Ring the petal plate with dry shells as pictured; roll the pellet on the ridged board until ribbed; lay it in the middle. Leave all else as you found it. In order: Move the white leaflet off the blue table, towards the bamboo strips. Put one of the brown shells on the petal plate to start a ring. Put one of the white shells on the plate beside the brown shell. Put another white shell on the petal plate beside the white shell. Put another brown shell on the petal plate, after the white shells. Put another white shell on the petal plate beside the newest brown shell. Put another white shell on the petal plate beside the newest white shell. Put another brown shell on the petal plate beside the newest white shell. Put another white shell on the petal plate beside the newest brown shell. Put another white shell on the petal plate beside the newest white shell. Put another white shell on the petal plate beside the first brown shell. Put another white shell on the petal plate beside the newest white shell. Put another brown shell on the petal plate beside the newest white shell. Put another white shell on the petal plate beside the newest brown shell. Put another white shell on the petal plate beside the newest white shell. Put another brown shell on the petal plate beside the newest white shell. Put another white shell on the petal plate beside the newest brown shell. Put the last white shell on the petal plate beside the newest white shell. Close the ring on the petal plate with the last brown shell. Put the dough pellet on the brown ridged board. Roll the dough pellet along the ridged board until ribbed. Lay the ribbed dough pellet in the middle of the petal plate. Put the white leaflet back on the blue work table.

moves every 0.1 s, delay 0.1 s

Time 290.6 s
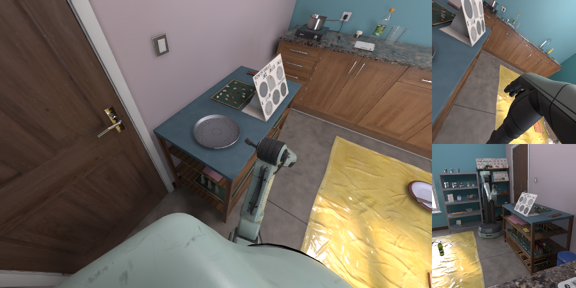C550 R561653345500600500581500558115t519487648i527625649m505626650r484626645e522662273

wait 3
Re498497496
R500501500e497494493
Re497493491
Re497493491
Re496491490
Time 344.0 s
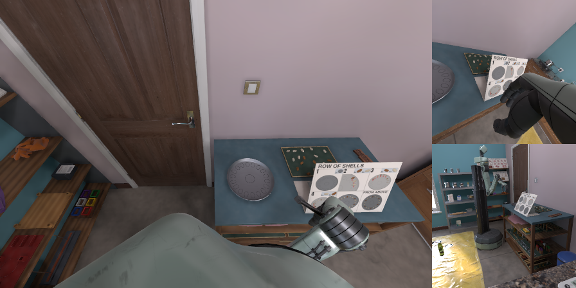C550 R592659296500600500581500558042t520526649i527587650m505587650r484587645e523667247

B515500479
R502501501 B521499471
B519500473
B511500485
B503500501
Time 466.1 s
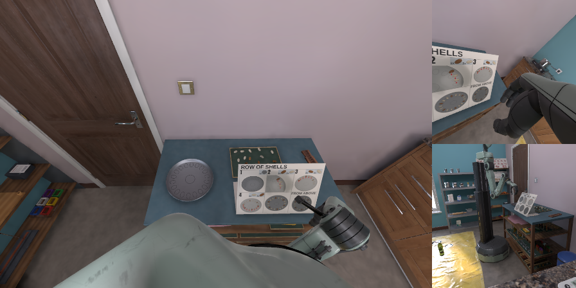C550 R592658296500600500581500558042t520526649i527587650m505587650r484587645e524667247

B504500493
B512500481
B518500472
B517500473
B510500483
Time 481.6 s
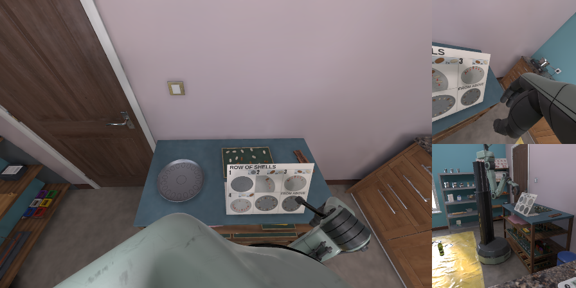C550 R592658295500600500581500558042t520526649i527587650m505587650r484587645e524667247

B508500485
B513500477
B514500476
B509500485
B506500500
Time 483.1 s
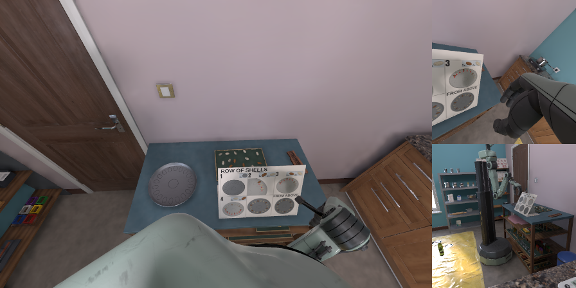C550 R592658295500600500581500558042t520526649i527587650m505587650r484587645e523667246

hold
hold
hold
B500500502
B500500512
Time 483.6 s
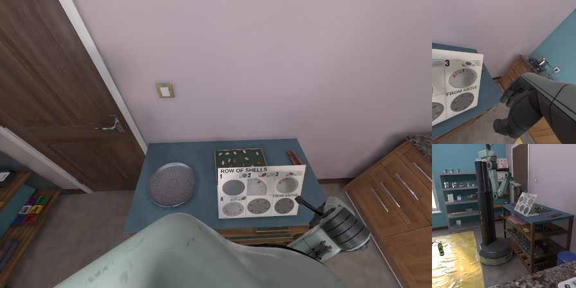C550 R592658296500600500581500558042t520526649i527587650m505587650r484587645e524667247

B500500527
B500500540
R499500501 B500500548
R499500502 B501500550
B501500546
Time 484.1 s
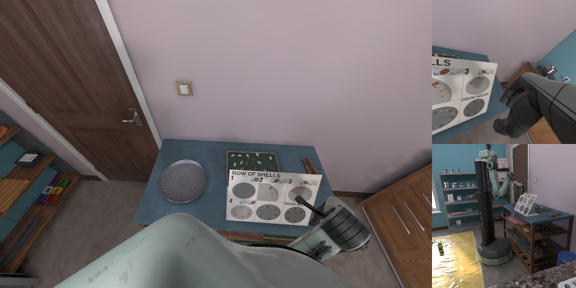C550 R592658296500600500581500558042t520526649i527587650m505587650r484587645e524667247

B500500537
B500500523
R500499498 B499500510
R501500498 B494500508
B489500513
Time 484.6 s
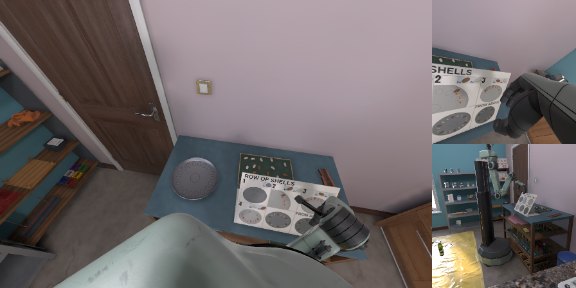C550 R592658295500600500581500558042t520526649i527587650m505587650r484587645e523667246

B490500513
B495500504
B498500488
B497500472
B495500460
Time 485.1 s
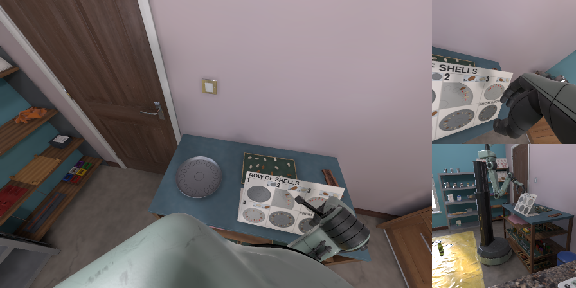C550 R592658295500600500581500558042t520526649i527587650m505587650r484587645e523667246

B493500455
R498498497 B493500456
B495500466
B498500481
B500500490
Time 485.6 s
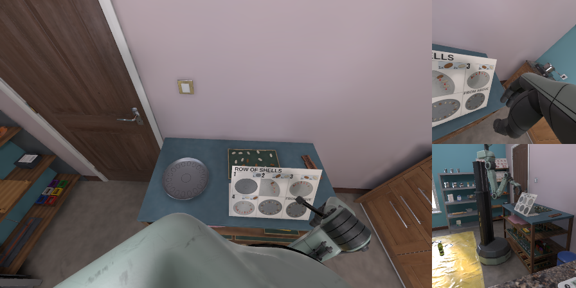C550 R593658295500600500581500558042t520526649i527587650m505587650r484587645e524667247

R500501502 B501500485
B501500474
B501500470
B501500477
R501500500 B502500488
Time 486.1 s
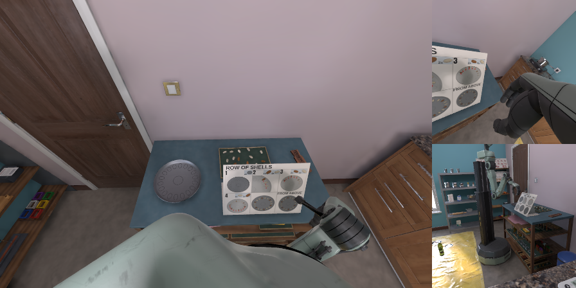C550 R592658296500600500581500558042t520526649i527587650m505587650r484587645e523667247

R500500502 B506500489
B512500482
B514500480
B509500488
B506500502
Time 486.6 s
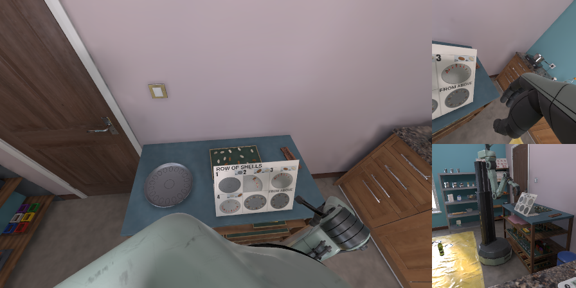C550 R592659295500600500581500558042t520526649i527587650m505587650r484587645e523667246

B508500516
B512500523
B510500518
hold
hold
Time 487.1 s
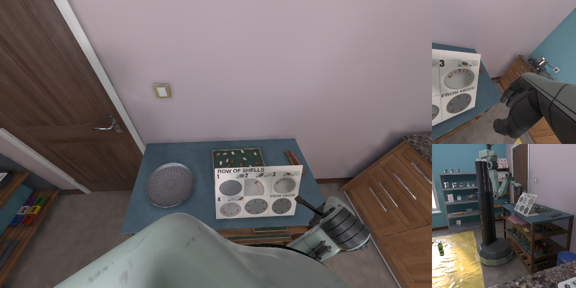C550 R592659295500600500581501558042t520526649i527587650m505587650r484587645e522667245

R497498496
hold
hold
hold
hold
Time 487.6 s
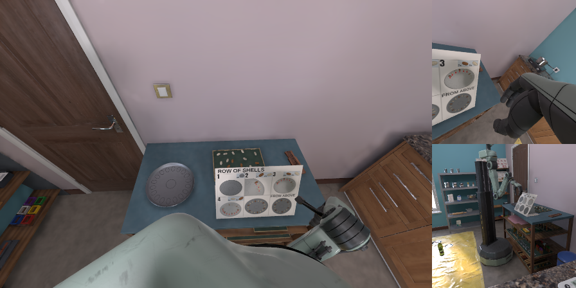C550 R592658295500600500581500558042t520526649i527587650m505587650r484587645e523667246

hold
hold
hold
R498500507498498499500
R495500514496495497500
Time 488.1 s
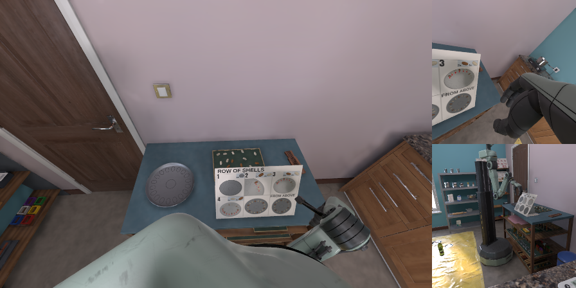C550 R592658297501600499581500559042t520526649i527587650m505587650r484587645e524667247

R490499522494492495500
R485499528493489494500
R482500530492488493500
R480500529491488493500
R478501528491487493500
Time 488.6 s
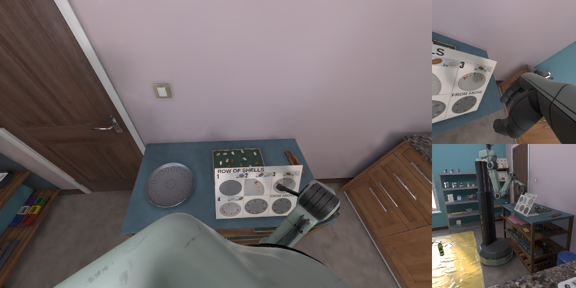C550 R584658310514598485567501574042t520526649i527587650m505587650r484587645e523667253

R476501526492487493500
R473500524492487492500
R472499523492488492500
R472498522492488492500
R472497522492487492500
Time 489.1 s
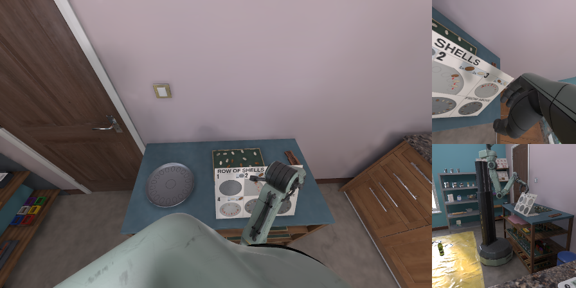C550 R570657323534591475548506587042t520526649i527587650m505587650r484587645e518666258

R472494523493487493500
R473491524493488493500
R475491524492488492500
R476490525492487492500
R476490525491487493500
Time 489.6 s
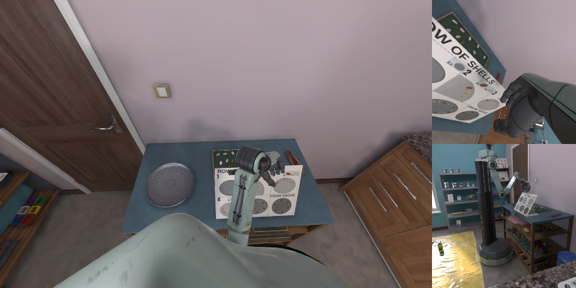C550 R557652337554579473527514595042t520526649i527587650m505587650r484587645e513664267

R476491524491488493500
R475495523491488493500
R474498522491488494500
R473502521490488494500
R472506520489488494500
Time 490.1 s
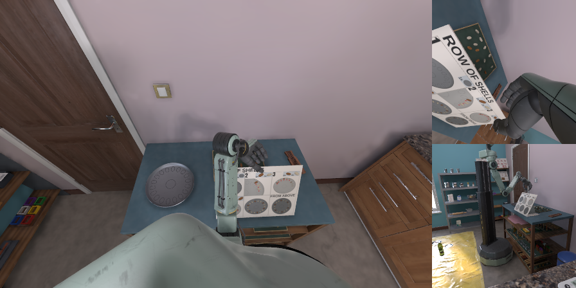C550 R543650350571566474508529595042t520526649i527587650m505587650r484587645e507661277

R472509517490489495500
R474510514491490496500
R480509509493493497500
R487506506496495498500
R494503503498497500500
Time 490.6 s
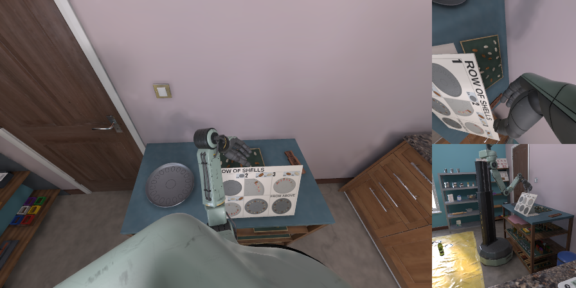C550 R531654356580555476496544590042t520526649i527587650m505587650r484587645e502660279

hold
hold
hold
hold
R513513496
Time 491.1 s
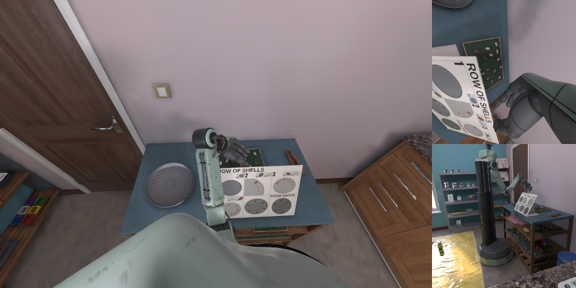C550 R531654357580556477495544589042t520526649i527587650m505587650r484587645e502660280

R526526493500501500500
R531527490
R529522491t500502500i500499500m500498500r500498500
R523517492t500505500i500496500m500495500r500495500
R517512494r500495500
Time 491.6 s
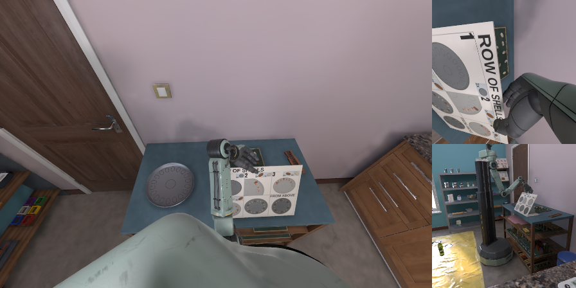C550 R545667353579556476496545589038t520527649i527585650m505585650r484585645e507664269

R510507497t500504500i500496500m500496500
Rt500503500m500499500
Rt501512498i500494499m500497499
Rt500501500i500498500m500498500r500498500
Rt499502500i500496500m500495500r500495500
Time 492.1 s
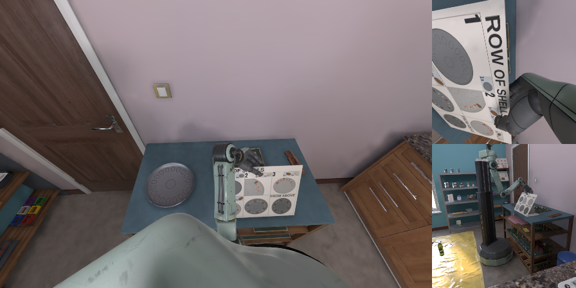C550 R547668352579556476496544589022t520537648i527579649m505580649r484581645e508664267

Rt499500501i500497501
Rm500495500r500495500
Rt500503500i500495500m500495500r500495500
Rt500504500i500494500m500495500r500495500
Rt500504500i500494500m500495500r500495500
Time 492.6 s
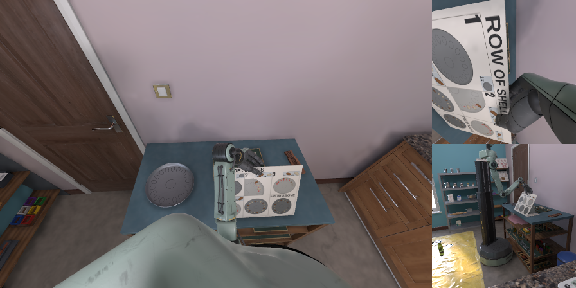C550 R547668352579556476496544589016t520538649i527573650m505573650r484573645e508664267

Rt500504500i500495500m500495500r500495500
Rt500504500i500494500m500495500r500495500
Rt500504500i500494500m500495500r500495500
Rt500504500i500494500m500495500r500495500
Rt500504500i500495500m500499500r500495500
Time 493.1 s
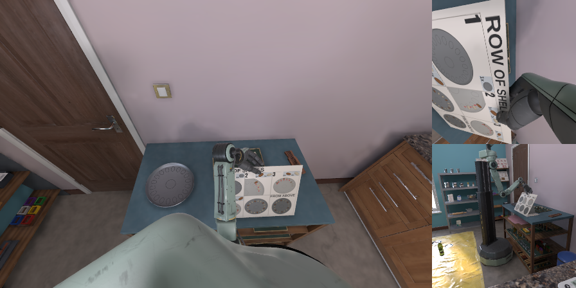C550 R547668352579556476496544589001t520544649i527564651m505565650r484565646e508664267

R500499499t500504500
R500496499t501509497i500493497m500497498r500495500
R501491500t502523491i499485493m500491496r500495500
R501483500t504535482i499477488m501487494
R500475500t504536481i498476488
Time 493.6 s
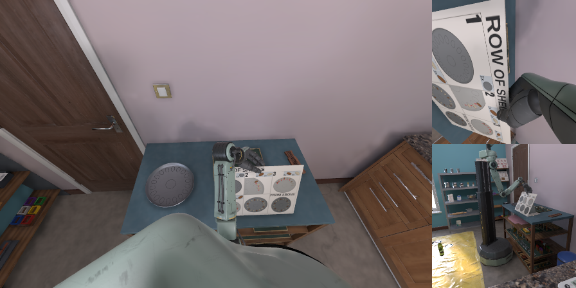C550 R548664351579556476496544590000t520548648i527564650m505563649r484559646e508664269

R499470501i499474488
R499471500t503534482
R500481499t502534483i498472487
R500493500
hold
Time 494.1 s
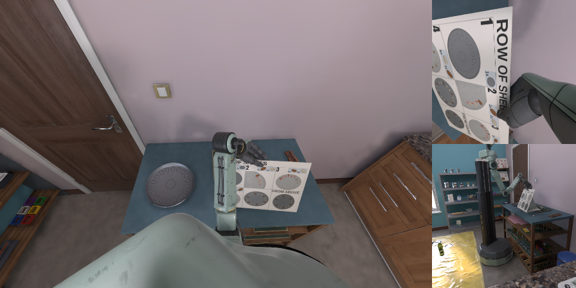C550 R547653352579556476496544590000t521548648i527565651m506563649r484558646e508661276

hold
R506500493500501499500
R514500485499503499500
R522499476499505500500
R529499470500506500500
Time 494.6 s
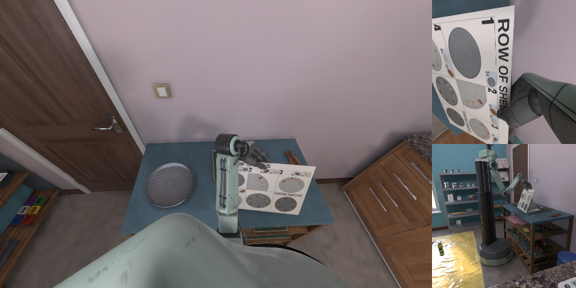C550 R553653345578556473500545590000t521549648i527565651m506563649r484558646e510663273

R532499466500507500500
R533499465499507500500
R534499465499507499500
R534499464499508499500
R534499464499508500500
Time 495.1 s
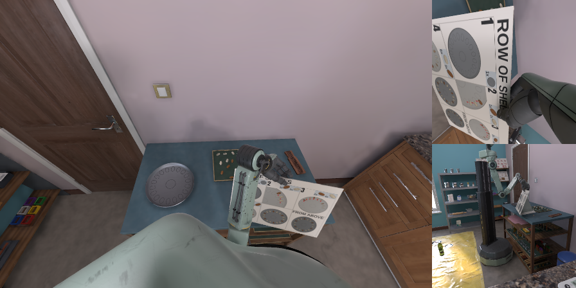C550 R572653326574556462512544589000t521549648i527565651m506563649r484558646e515665263

R534499465500507500500
R534499465500507499500
R533499464499507499500t501534483i498472486
R533500464499507499500
R534499465499507499500
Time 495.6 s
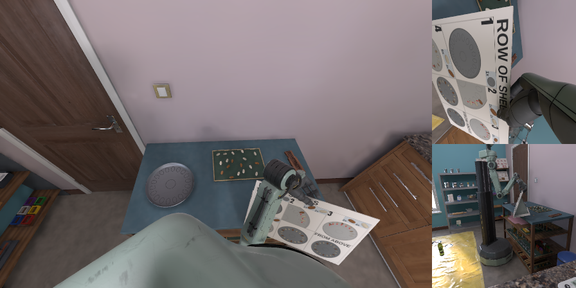C550 R591653305568556453523544587000t521548648i528564651m506563649r484558646e519667256

R534499464499507499500
R533499464499507499500
R532499463499507500500
R532499463500507500500
R532499463500507499500
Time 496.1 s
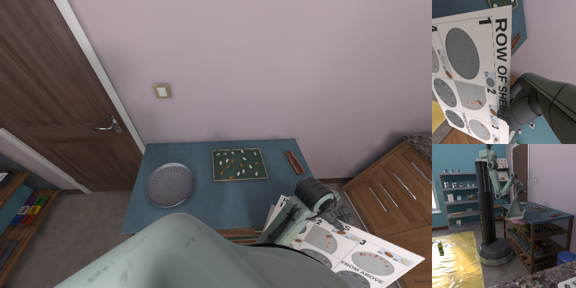C550 R609653284561556444535544583000t521548648i528564651m506563649r484558646e524667252

R533499464499507499500
R533499463499507500500
R533499463499507500500
R533499463499507499500
R532498464500507499500
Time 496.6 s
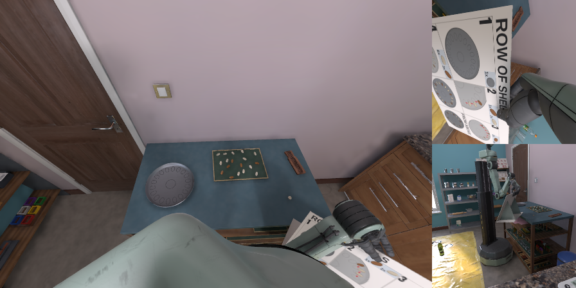C550 R627653263553556436546545577000t521548648i528564651m506563649r484558646e532665250

R532499464500506499500
R532501464499506500500
R529512467499506500500
R525524474500505499500t500533483m500491495
R514537485
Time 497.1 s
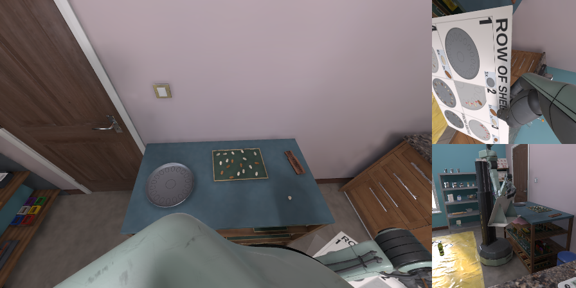C550 R644661243545556430555544571000t521548648i528564651m506563649r484558646e539664246

R504545495
R500549500499500500500
R500550502
R500550502
R500550502
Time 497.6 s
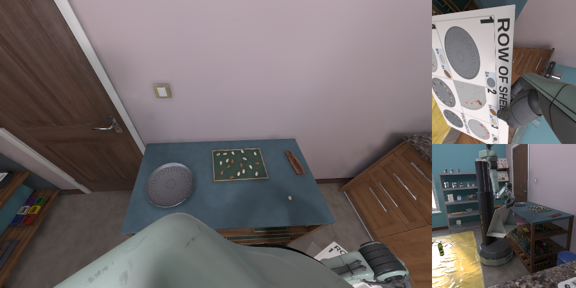C550 R644685242544555429556545570000t521548648i528564651m505563649r484558646e528667243

R499550502
R499550502
R499550502
R500550502
R500550502
